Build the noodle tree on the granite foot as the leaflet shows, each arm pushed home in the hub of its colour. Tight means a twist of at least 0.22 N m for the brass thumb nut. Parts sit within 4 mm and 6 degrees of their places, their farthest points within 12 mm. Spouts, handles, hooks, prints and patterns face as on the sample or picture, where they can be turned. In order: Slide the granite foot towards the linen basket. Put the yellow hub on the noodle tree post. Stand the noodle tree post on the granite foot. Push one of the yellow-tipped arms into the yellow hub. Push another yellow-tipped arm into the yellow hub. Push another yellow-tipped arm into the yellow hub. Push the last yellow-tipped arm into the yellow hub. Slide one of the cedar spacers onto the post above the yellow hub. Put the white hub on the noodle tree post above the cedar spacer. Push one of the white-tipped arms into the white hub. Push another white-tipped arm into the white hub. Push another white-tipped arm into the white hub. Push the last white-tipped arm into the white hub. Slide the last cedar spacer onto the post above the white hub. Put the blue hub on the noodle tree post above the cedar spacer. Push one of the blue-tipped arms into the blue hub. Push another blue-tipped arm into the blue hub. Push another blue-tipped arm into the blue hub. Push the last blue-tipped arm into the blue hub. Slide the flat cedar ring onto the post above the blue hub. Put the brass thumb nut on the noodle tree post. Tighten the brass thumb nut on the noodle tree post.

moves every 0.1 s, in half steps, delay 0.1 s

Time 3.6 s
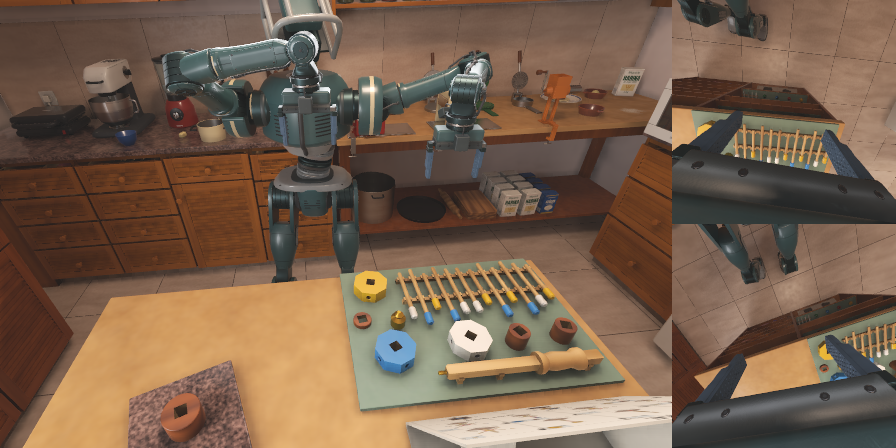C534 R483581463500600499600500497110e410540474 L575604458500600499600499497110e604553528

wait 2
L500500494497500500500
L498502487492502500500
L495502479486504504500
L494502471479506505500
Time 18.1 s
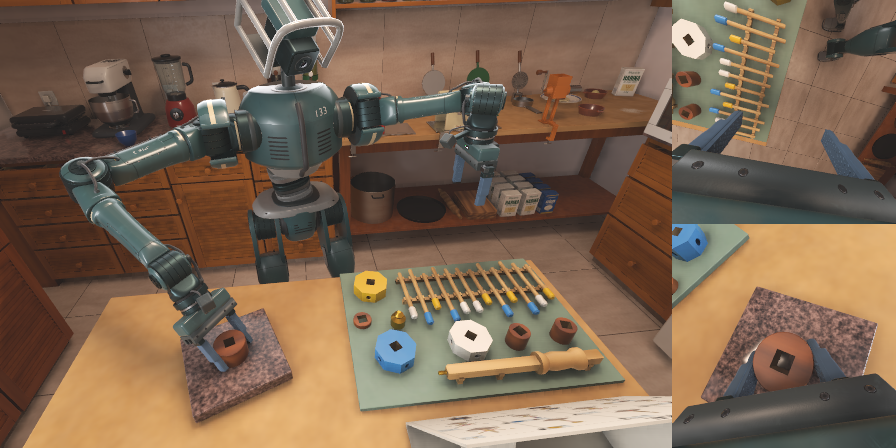C534 R448653362550582471451499413063e365583422 L580605438500600500485500599110e601568509

R534490570
R532490569
R529490563
R527490557
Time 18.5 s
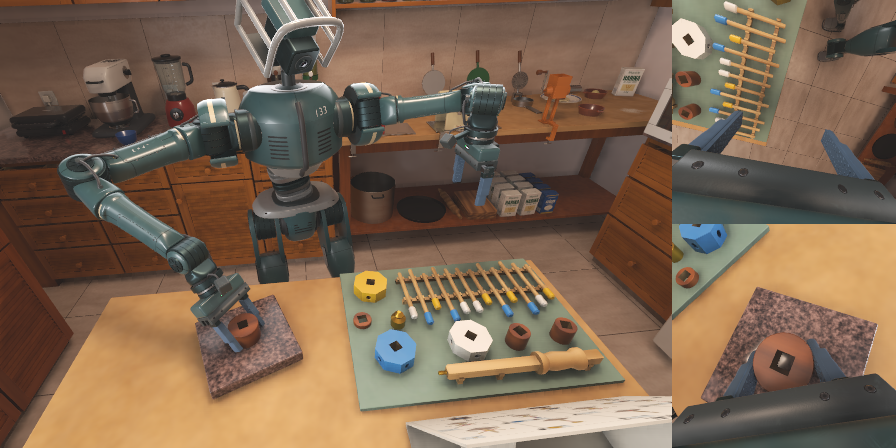C534 R452654373550582471451499413063e364581423 L580605438500600500485500599110e601568509

R521490540
hold
hold
hold
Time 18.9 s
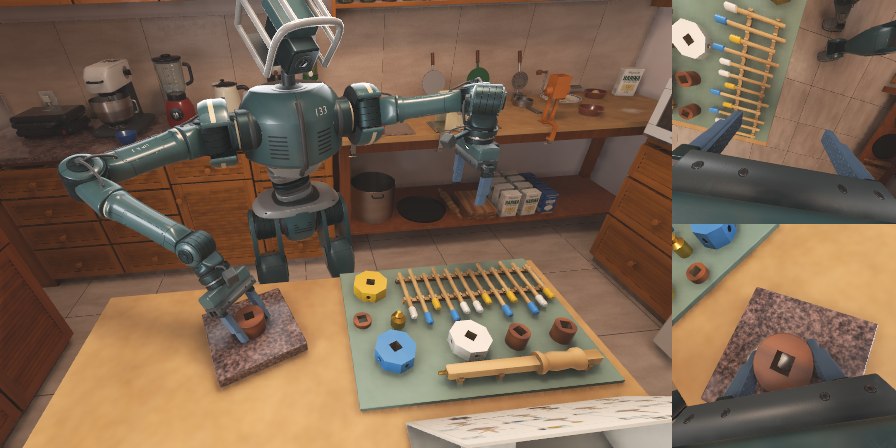C534 R454654378550582471451500413063e363582424 L580605439500600500485500599110e601568509

R509488511501496499523
hold
hold
R500500503
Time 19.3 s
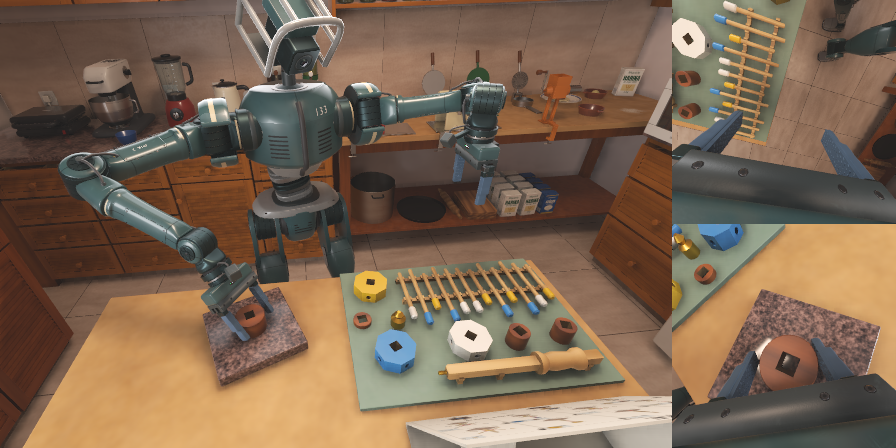C534 R455652379551582472452500412079e363581424 L580605439500600499485501599110e601568509

R500502500500500500500
hold
R499496501 L503502500500500500460
R490478502 L516510501503496497460
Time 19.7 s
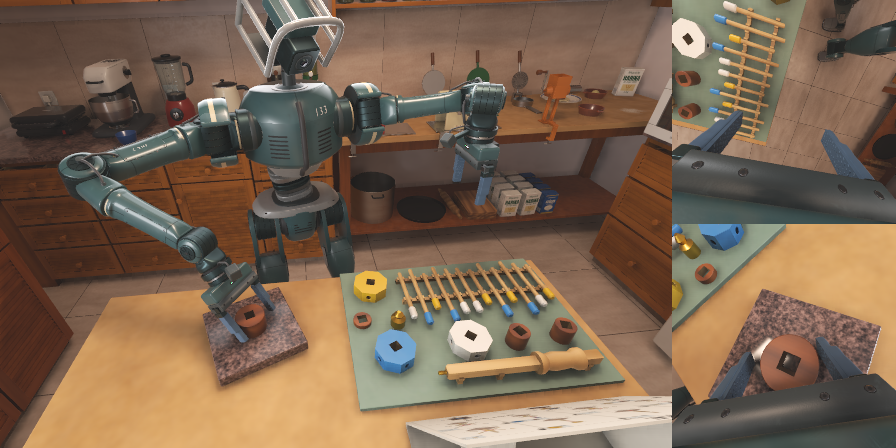C534 R455652380551582472452500412086e363581424 L580605439500600500485500599110e601568509

R483456507 L530520503507490493460
R494436519500496500500 L550532504511484488460
R513432533501488501508 L568542505513480485460
R552458547503478503500e516478482 L580550504513478482461
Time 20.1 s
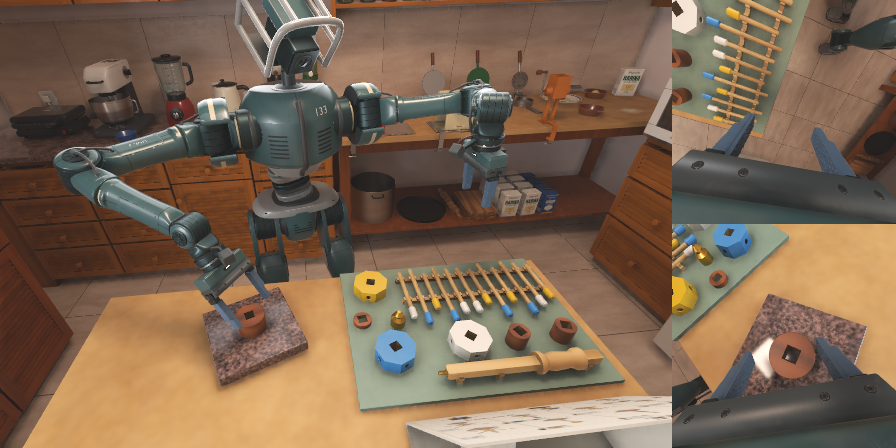C534 R453642382551582473454500411087e360579427 L588610440506600506476496597075e601569508

R584490556504470501500e548484455 L582550504514478481500
R601504561504466498500e563490444 L585552504513476479500
R603506562505466497500 L585552504511476478500
R604504563504466496500 L584552505513476477500
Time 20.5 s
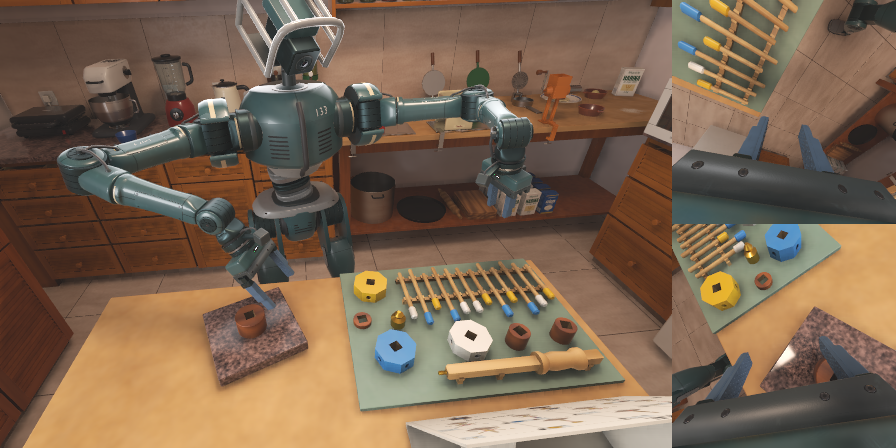C534 R471639394555582487474502403094e368576420 L606621441517597518459491591040e601572506

R601506561502468494500 L582552504513478477500
R598504558502468494500 L578548503510480477500
R594504557504470493500e580510464 L571542504507482480500
R573502544501478493500e562502475 L553532504505486483500
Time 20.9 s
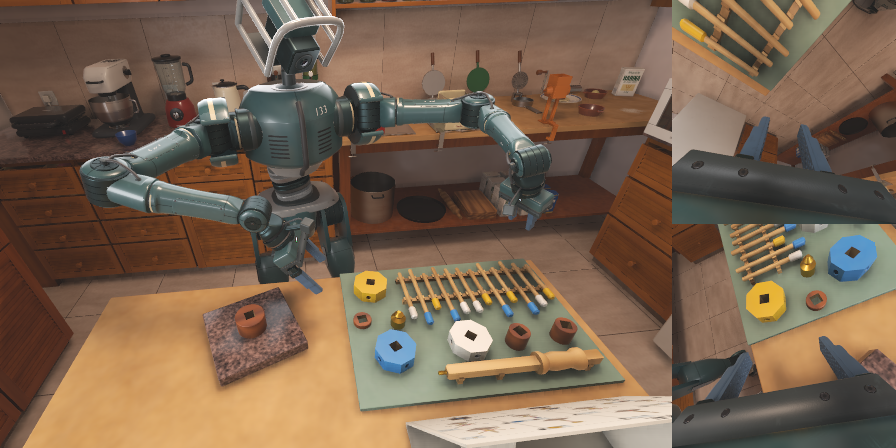C534 R492640407559581502498505400094e385578410 L623631442529591530444491582040e600574500

R550502531500484494500 L537522501504490487500
R525498514 L518510500
R507500504501498499500
hold
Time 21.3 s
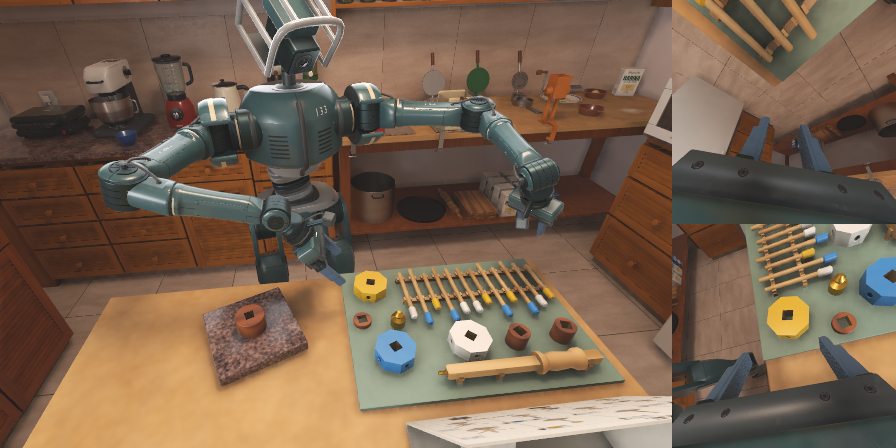C534 R501641412561579509507505400094e395579406 L629635442533588534438493578040e599576497

hold
B499501499
B499503493
B499506483
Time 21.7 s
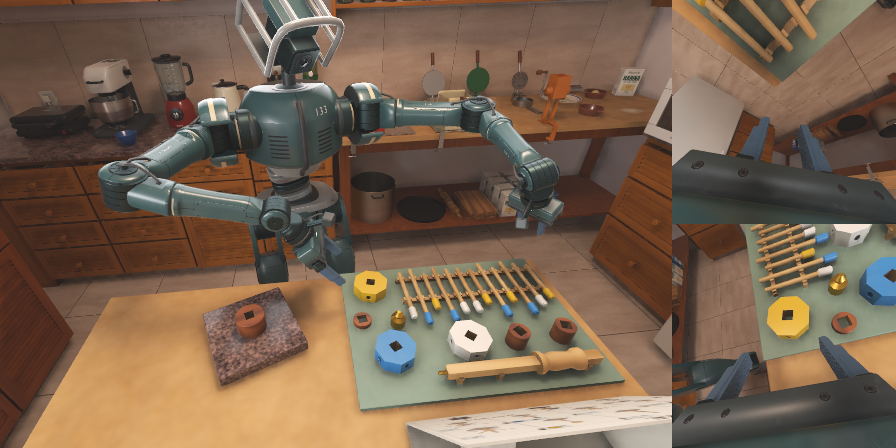C534 R501641412561579509507506400094e395579407 L629635442533588534439493579040e599576497

B498511470
B497516457
B497520445
B497523437
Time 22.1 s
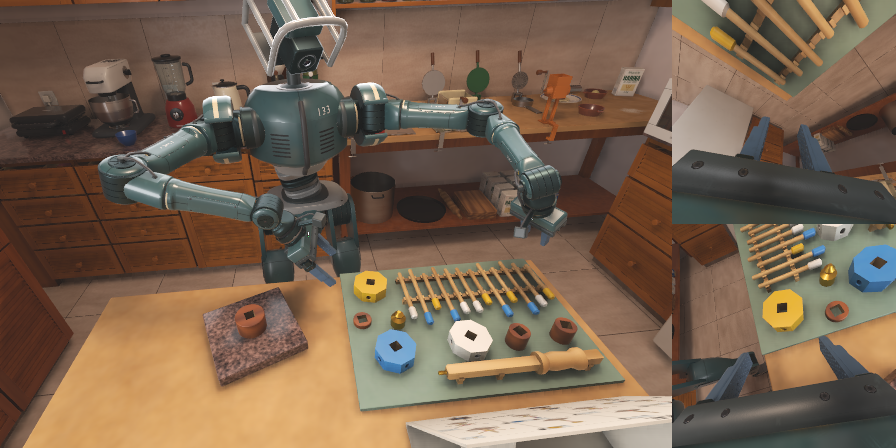C534 R495641412562579503497506400094e390579415 L626635429537588530447493584040e601576489

B497527429
B496528425
B496529421
B496529422
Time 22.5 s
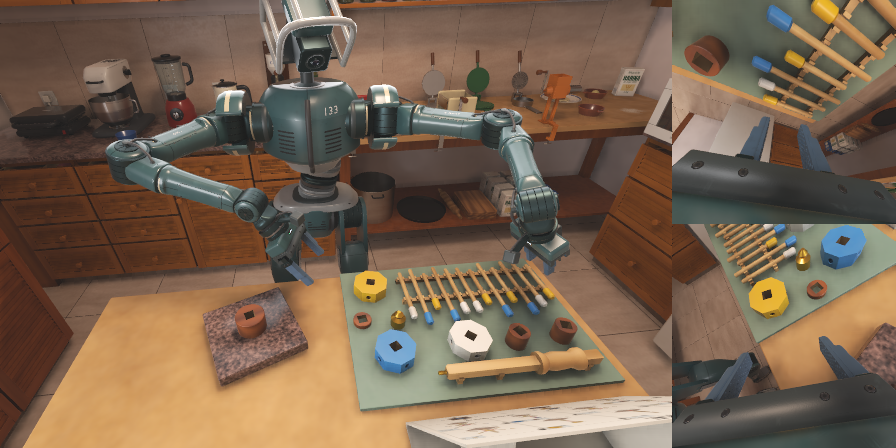C534 R484641413561579490476506403094e382579436 L616635402542588522466493594040e604576466

B497529424
B497527427
B497525432
B497522440
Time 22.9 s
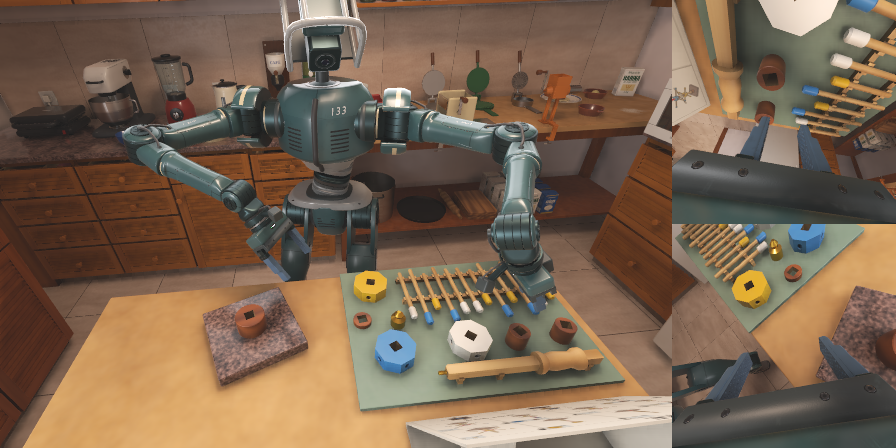C534 R473641416557579476455506411094e379579462 L599635376546588512487493599040e601576441

B497518451
B497514461
B498510473
B499505486
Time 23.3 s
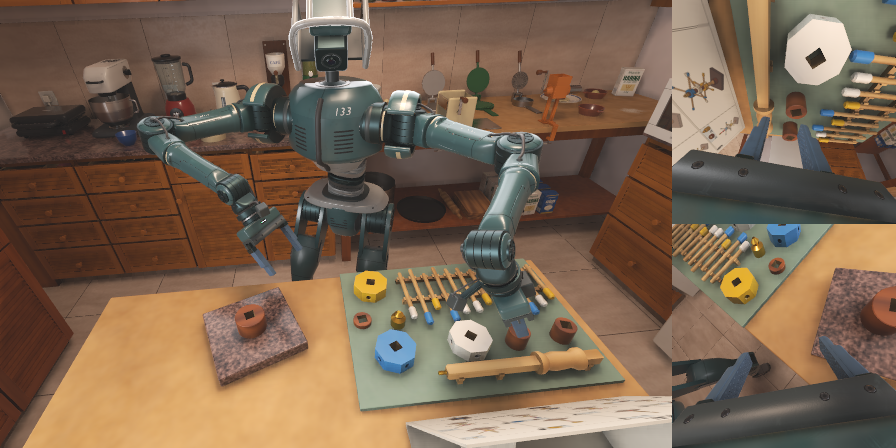C534 R466641419553579468443506418094e380579482 L585635362547588505502493600040e596576423

hold
hold
hold
hold
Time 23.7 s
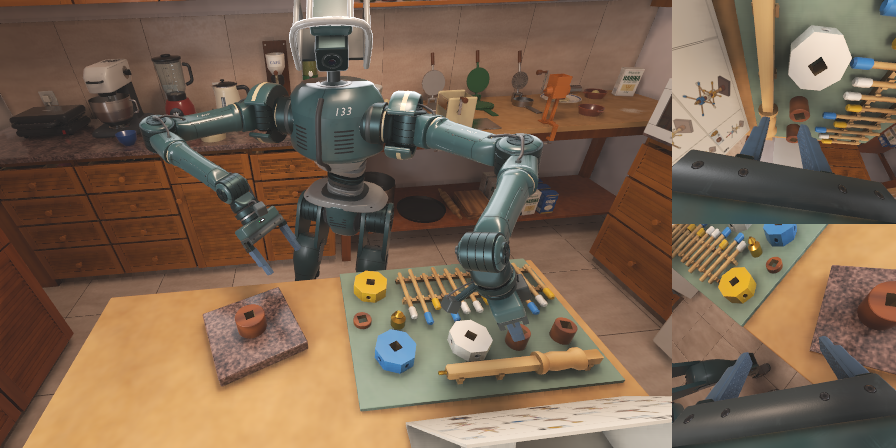C534 R466641420553579468442506418094e380579482 L584635361547588505502493600040e596576422

R503500500
R518500498499496499500 L505502497499498499500
R541500493498490496500 L508506494500498497500
R566502489497482495500 L512512489498496496500
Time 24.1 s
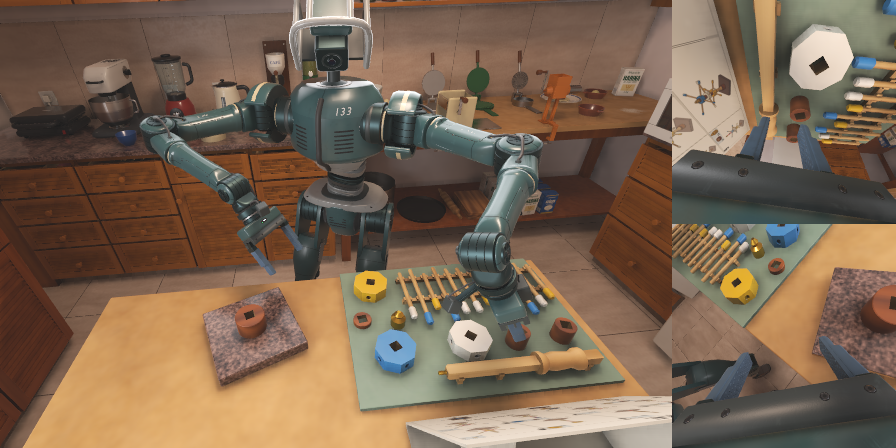C534 R468641419554578469444505417094e381579481 L585635361548588505502494600040e596576422

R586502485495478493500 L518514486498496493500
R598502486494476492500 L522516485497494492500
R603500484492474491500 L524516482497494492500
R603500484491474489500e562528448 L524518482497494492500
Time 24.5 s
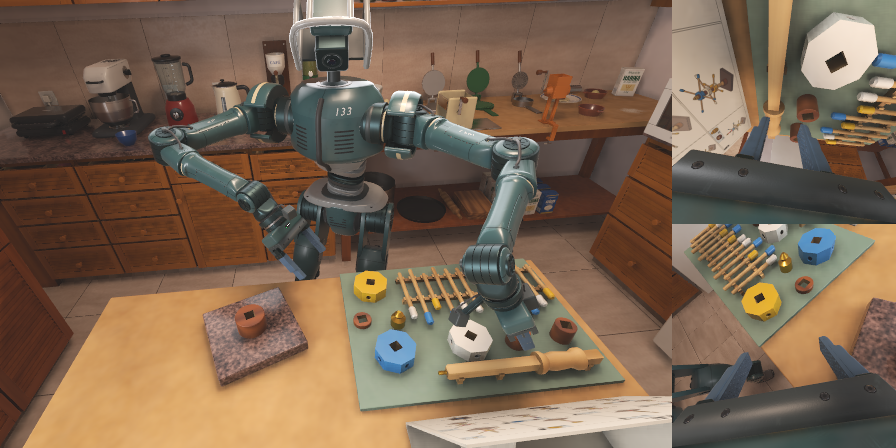C534 R487641416562574476458505409094e389583471 L588638358552585505498495600040e594577421

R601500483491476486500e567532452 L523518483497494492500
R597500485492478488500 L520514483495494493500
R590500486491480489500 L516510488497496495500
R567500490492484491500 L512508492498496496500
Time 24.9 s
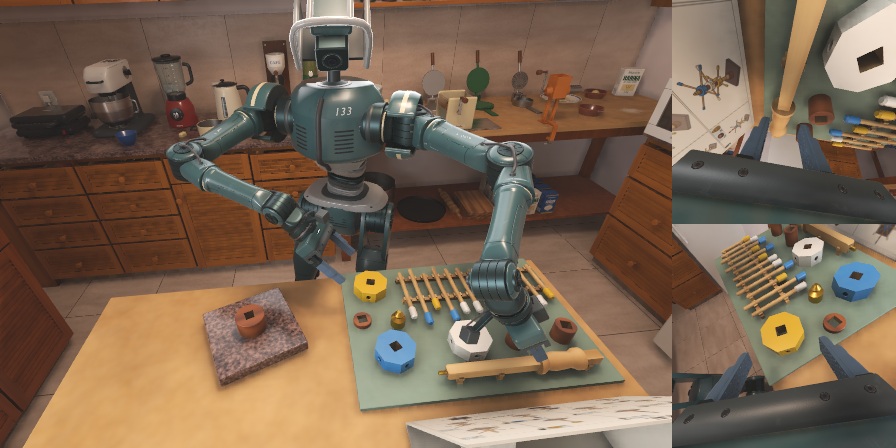C534 R510641413573567484477502403094e407592460 L593642354556582506493498600040e590580419

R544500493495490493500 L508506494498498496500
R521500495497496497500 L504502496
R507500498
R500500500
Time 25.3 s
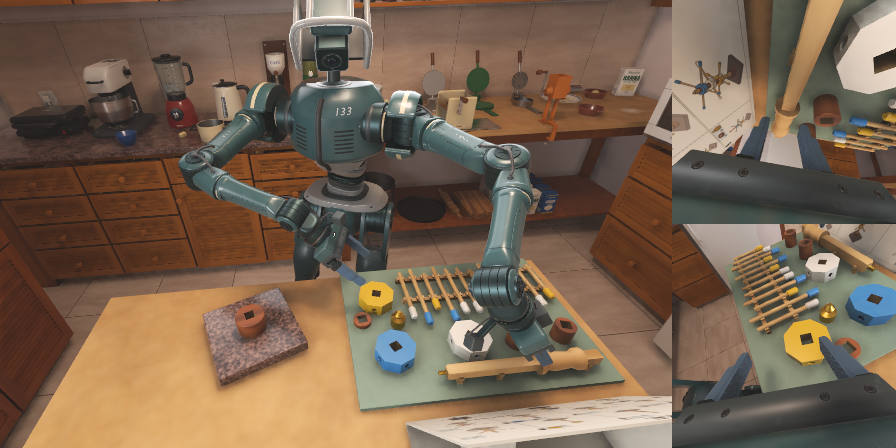C534 R516642412575565486482500402094e411595458 L595643353558581506492499600040e589580418

L500500500
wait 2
R505500480 L499500501499498501500
R508498458500502500500 L499500504
R511498451
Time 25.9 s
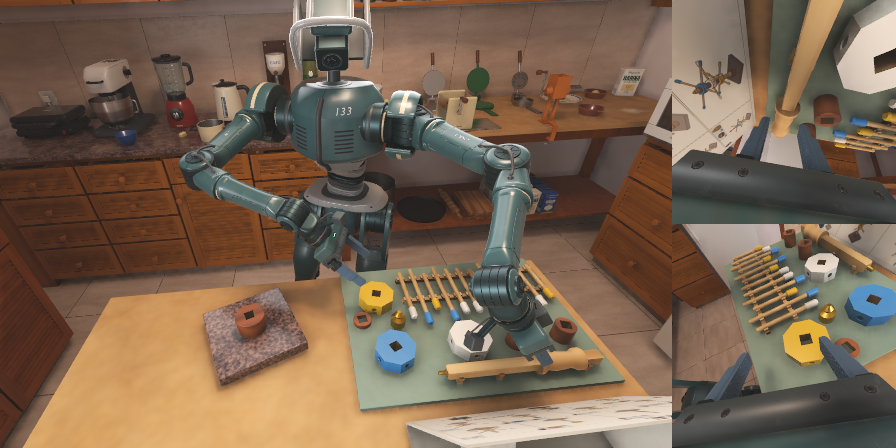C534 R516642410575565486482500402094e412595457 L595643353557582505492499600040e589580418

R509500457500502500500 L499498501
R507500474 L499498501
hold
R500500500
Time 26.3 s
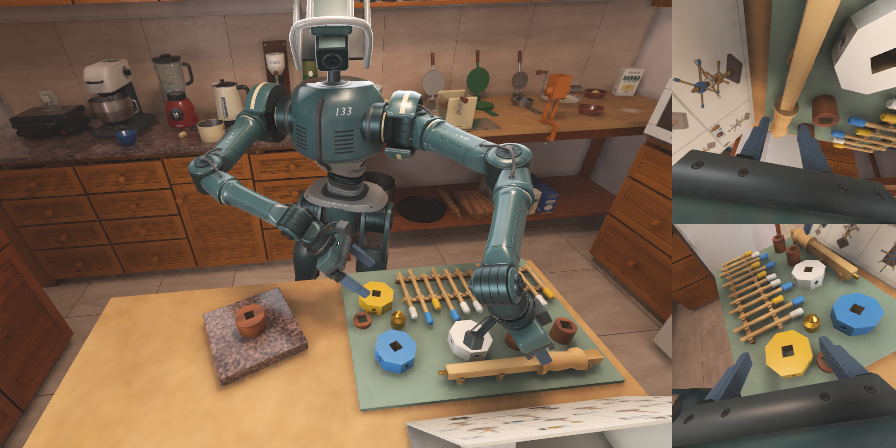C534 R518641402575565485481500402094e418597456 L594642354557582505491499600040e590580419

hold
hold
hold
R510512498 L500514500
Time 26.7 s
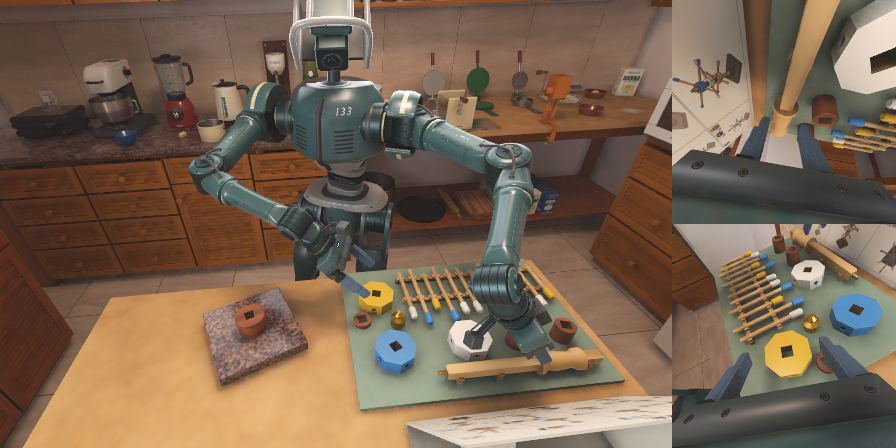C534 R518641402575565485480500402094e418597456 L594642354557582505491499600040e590580419

R520528496 L500528500
R527542494 L500540500
R527546494499500499500 L500542500
R517544496 L500538500
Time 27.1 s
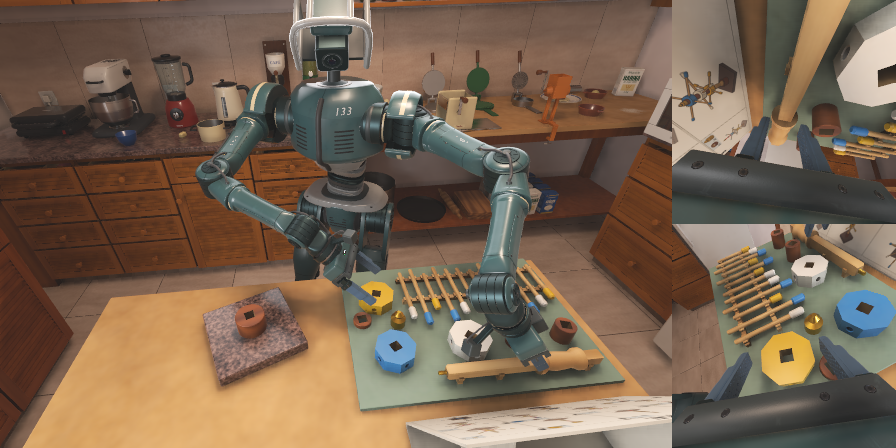C534 R522648401575565485481500402094e422600455 L594649354557582506491499600040e589582418

R507536498 L500530500
R501530499 L499526501
R501524501 L500522500
R500514500 L500514500
